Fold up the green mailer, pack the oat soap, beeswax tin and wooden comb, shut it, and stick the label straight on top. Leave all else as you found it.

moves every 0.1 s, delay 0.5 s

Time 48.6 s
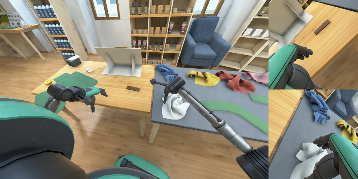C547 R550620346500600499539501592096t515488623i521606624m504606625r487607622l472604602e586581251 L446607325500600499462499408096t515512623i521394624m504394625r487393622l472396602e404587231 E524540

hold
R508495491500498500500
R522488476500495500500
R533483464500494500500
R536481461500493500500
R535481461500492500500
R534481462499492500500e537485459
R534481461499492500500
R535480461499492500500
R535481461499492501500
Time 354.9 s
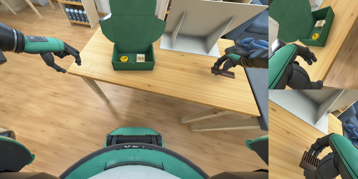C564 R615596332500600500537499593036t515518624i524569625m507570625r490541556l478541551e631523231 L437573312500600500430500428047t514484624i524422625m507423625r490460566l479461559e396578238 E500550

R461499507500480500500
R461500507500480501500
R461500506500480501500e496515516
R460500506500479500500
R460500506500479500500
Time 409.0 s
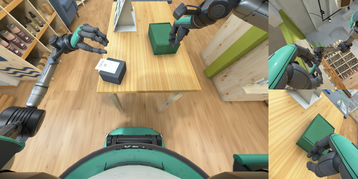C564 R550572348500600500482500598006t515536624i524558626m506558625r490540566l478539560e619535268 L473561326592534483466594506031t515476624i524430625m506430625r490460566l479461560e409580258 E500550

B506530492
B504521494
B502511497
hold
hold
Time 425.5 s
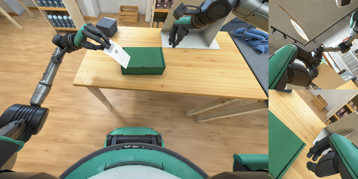C564 R550572348500600500482500598006t515536624i524558626m506558625r490540566l478539560e618535268 L476561327592534482466594507000t515456622i524447623m507447623r490457556l478459551e410580260 E500550

L516503501500481500500
L517502501500480500500
L517503502500480500500
L516503502500480500500e499510472
L516503502500480499500e500509473
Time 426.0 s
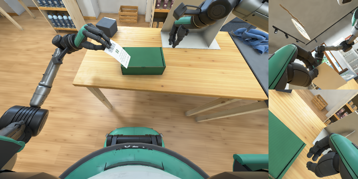C564 R550572348500600500482500598006t515536624i524558626m506558625r490540566l478539560e618535268 L478562327593534488466594504000t516456622i524446623m507447623r490457556l478459551e410581259 E500550

L517503501500480500500e503509474
L518502501500480500500e506510476
L518502502500480500500e507509478
L517503502500480500500t505475487i496514493m498516489e507507480
L517503502500480500500e507506483
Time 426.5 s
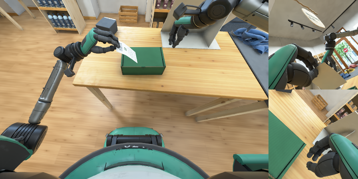C564 R550572348500600500482500598006t515536624i524558626m506558625r490540566l478539560e618535268 L486563329592535520466594493000t516456622i524446623m507447623r490457556l478459551e409587245 E500550

L518503502501480500500e506505487
L518503503501480500500
L519502503500480500500i500516492m499514491
R498502502 L519501503500480499500e487490516
R488512514503499501500 L518501502501480499500e492492522
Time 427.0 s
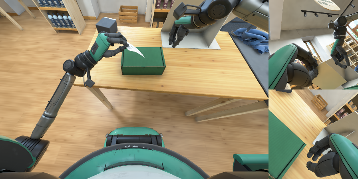C564 R550572348500600500482500598006t515536624i524558626m506558625r490540566l478539560e618535268 L494564332579535550471594481000t515456622i522446623m506447623r490457556l478459551e412591234 E500550

R479522524505499501500 L517503503500480500500t502475486i495514493m497515490e508501518
R482519520504499501500 L517505504499480500500e524511512
R491507509 L518504505500480500500
L519503503500480501500
L520502502500480501500
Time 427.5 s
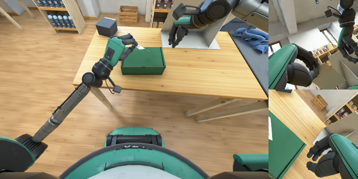C564 R549573349500600500482500598006t515536624i524558626m506558625r490540566l478539560e618535269 L503565334558534574479594473000t518456622i526447623m508447623r490457556l478459551e410590234 E500550

L519503503500480500500
L519504505500480500500
L518506505500481500500
L516510504500483500500
L510521502500490500500
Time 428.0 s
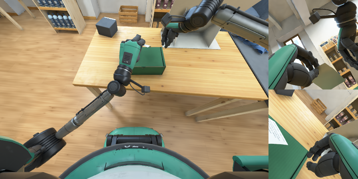C564 R543579355499600505481495598006t515536624i524558626m506558625r490540566l478539560e614538274 L511567337529534589489594467000t517456622i525447623m507447623r490457556l478459551e423595240 E500550

R500500500 L504530502500496500500
L500533500
L499529499
L499525497e493500500
L500521497
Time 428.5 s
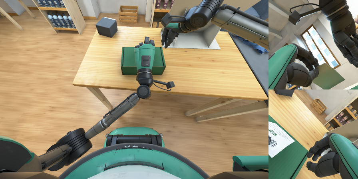C564 R543579355499600505481495598006t515536624i524558626m506558625r490540566l478539560e613538274 L518572339499534594500594466000t517456622i525447623m507447623r490457556l478459551e449599240 E500550

L500512498
hold
hold
L500500500
hold
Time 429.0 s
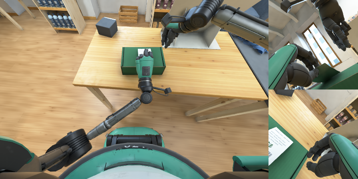C564 R543579355499600505481495598006t515536624i524558626m506558625r490540566l478539560e614538273 L519585338499534594500594466000t517456622i525447623m507447623r490457556l478459551e447599239 E500550

L501498498
L503493496500501500500
L504493494
L504497496500502500500t504475487i495515493
L503503497
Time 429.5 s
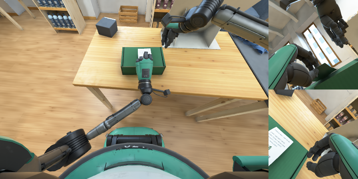C564 R543579355499600505481495598006t515536624i524558626m506558625r490540566l478539560e614538273 L519587338499534594500594466000t517456622i525447623m507447623r490457556l478459551e446599239 E500550

L502506498
L502505498
L501502499
hold
hold
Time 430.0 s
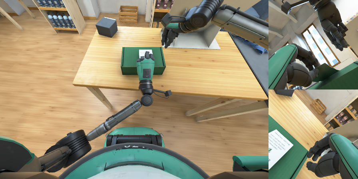C564 R543579355499600505481495598006t515536624i524558626m506558625r490540566l478539560e614538273 L520586336501534594500594466000t517456622i525447624m507447623r490457556l478459551e446600238 E500550

R481501501498502500500
R461502501496504500500
R448503502494504499500
R451503502494504498500
R460508501495503499500e467501524
R471514500497503500500
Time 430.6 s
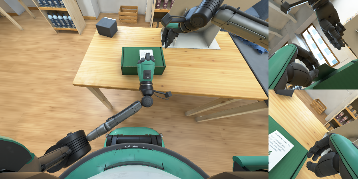C564 R543579355499600505481495598006t515536624i524558626m506558625r490540566l478539560e614538273 L521587336501534594500594466000t517456622i525447624m507447623r490457556l478459551e446600238 E500550

R485521500
R494525500
R500521500 L500500500
R500516500 Lt504474486i495515492m498514491
R500511500
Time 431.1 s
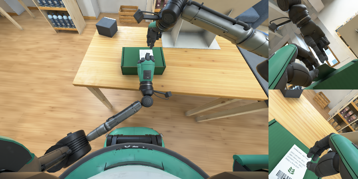C564 R523581355500600496487504599006t515536624i524558626m506558625r490540566l478539560e598540287 L521587336501534594500594466000t517456622i525447624m507447623r490457556l478459551e447600238 E500550

R500512499
R501516499
R501519498 Li492515491
R501519498t500497501m500501501
R501519497
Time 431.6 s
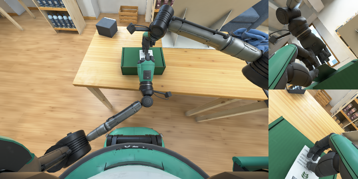C564 R519591356500600495489505599006t515537624i524558626m506558625r490540566l478539560e594544288 L521588336501534594500594466000t517456622i526447624m507447623r490457556l478459551e446600238 E500550

Ri500503501 Lt505474486i496515493
Rt500495501i500504501m500503502
Rt500495502i501505502m501504503
Rt500494502i501505502 L500501502i503512494
Ri501506502m501505503
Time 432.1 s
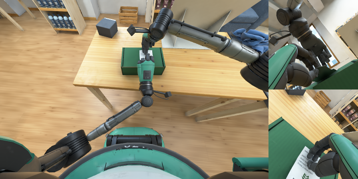C564 R518592357499600497489503599002t515539624i523555625m506556624r490540566l478539560e594546289 L521588337501534594500594466000t517456622i523447623m507447623r490457556l478459551e446600239 E500550

Rt500493502
Rt501492502i501507502m501506503 Lt503473486i500513494
Rt501491502
Ri502507503m500507504 Lt502481491i499509496m498510494
Rt501490503i502508503 Lt500494498i498503499m499503499
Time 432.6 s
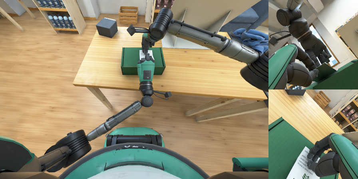C564 R518592357499600497489503599001t515539624i523555624m506555624r490540566l478539560e594546289 L521588337501534594499594466000t517457622i518448623m506447623r490457556l478459551e446600239 E500550

Rt501489503m500508504 Lt500501500i498499500m500499500
Ri502509503 Lt500501500i499499500
Rt501488503i502510503m501509504 Lt500502500i500498500m501498500
Rt501487503 Lt500502500i500497500m501498500
Ri503511503 Lt500503500i499497500m501497500
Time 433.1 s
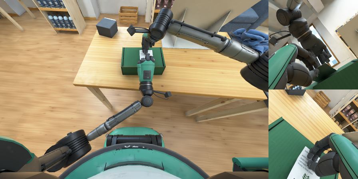C564 R518592357499600497489502599001t515539623i523555624m506555624r490540566l478539560e594546289 L521588337501534594500594466000t518457622i524447623m506447623r490457556l478459551e447600239 E500550

Rt501486503m501510504 Li499499500
Ri503512503 Lt501502499i500501500
Rt501485502m501511504
Ri503512503
Rt501484502i503513503
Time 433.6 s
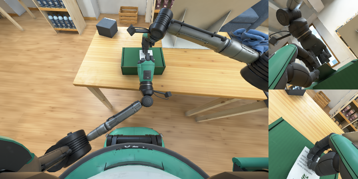C564 R518592357499600498489502599001t515539624i523555625m506555625r490540566l478539560e594546289 L521588337501534594500594466000t517460623i522445623m507445623r490457556l478459551e447600239 E500550

Rm500511504
Rt500486503 Lt501497500
Rt499500500i500503501m500502501l501500499 Lt501496499
Rt500509498i499498500m500497499r500500498l501501498
Rt501516495i499494498m500493497r500500497l501500497 L500500499t500496499
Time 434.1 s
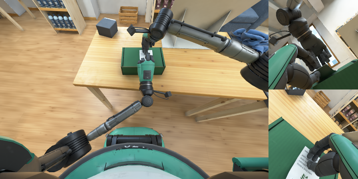C564 R518592357499600497489502599003t516537624i523555625m506556625r490540566l478539560e594546289 L521588337501534594500594466005t517464622i522444623m508443623r490457556l478459551e447600240 E500550

Rt501517494i499493498m500492497 L500500497t500496499
Rt501511496m500495498r500500497l501500497 L500499495
Rt499492503i501506503m500505503r500500502l500500502 L500499493t500495498
Rr500500502l500500502 L500499491
Ri502509504r500501503l500500502 L500499492t500493497
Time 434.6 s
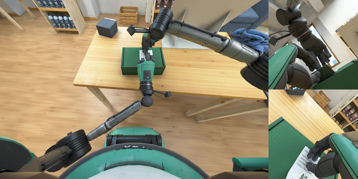C564 R518592357499600497489503599007t516535624i523556625m506557625r490540566l479539559e594546289 L521588337501534594500594466005t518464623i522444623m508443623r490457556l478459551e447600240 E500550

Rt500492503i502511504m500506503r500500502l500500501 Lt501492497
Rt500492503i503512504m500507503r500500501l500500501 Lt501490496
R500501501500500500500t500491503i503513504m501508503 L500501501t501489496
Rt500489503i503514504m501508503
Rt500491502i503514504m501507503 Lt500495498m500499500
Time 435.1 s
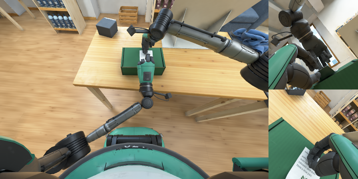C564 R518592357499600497489503599000t515542622i522551623m506553623r490540564l479539558e594546289 L521588334501534594500594466007t517466623i522444623m508443623r490457556l478459551e446600238 E500550

Rt500500499i502509502m500502501 Lt498507503i501497501m499497501r500500503l501502503
Rt500503499m500501501 Lt497510503i501496501r500502506l501502505
Rt500504499 Lt498509503i501495501m499497501r500504505l500501504
Ri501506501m500499500 L500501499t498506502i501496501m500498501r500502505l500501502
Ri501505501 L500501496m500498501r500499503l500500502
